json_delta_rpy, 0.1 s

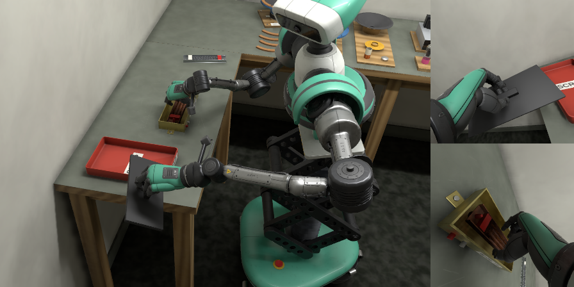R 506 -173 835, -10 -50 -86, 98 -18 -1, 33, tips 15 14 124, 15 79 125, 7 43 74, -10 40 66, -22 39 60. L 550 356 942, 47 -22 -86, -88 -11 -46, 11, tips 16 -33 124, 24 -58 125, 6 -59 125, -10 -43 55, -22 -42 50. Base. Camera 385 1202 1850, -1 -75 -66, -100 -1 3

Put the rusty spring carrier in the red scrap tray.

{"right": {"position": {"x": -0.5, "y": 0.8, "z": -1.9}, "grip": 0.26}, "left": {"grip": 0.00}}
